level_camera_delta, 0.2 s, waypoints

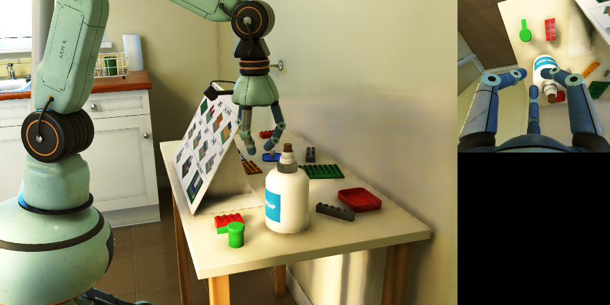R 49 279 829, 1 100 -1, 46 0 89, 28, tips 0 -22 146, 19 11 146, -20 11 146. Base. Camera 497, -1 33 94, 100 3 0

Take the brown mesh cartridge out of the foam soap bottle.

R538479525500500500501t500500500i501501500m501500500 B500500500
